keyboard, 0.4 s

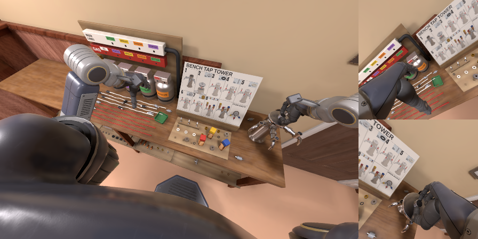R 422 417 273, 0 100 1, 36 0 93, 8, tips 18 30 107, 18 62 108, 6 45 63, -10 43 56, -22 42 51. L -163 376 358, 0 100 0, -34 0 -94, 96, tips 15 12 123, 21 -106 124, 4 -106 125, -13 -107 122, -28 -104 102. Base. Camera 1508, 0 85 53, 100 0 0

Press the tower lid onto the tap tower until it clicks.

R> a1 w1 x8 L> a1 w1 B 0 -21 0.0
